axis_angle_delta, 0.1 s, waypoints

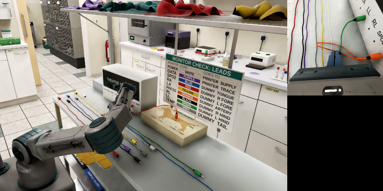R 484 69 876, 0 57 -82, 100 -1 0, 2. Base. Camera -20 -827 1437, 56 72 -40, 79 -61 1

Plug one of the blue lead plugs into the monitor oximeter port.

position: 0.0 0.0 0.0; gripper: 2.1
base: 0.0 0.0 0.0
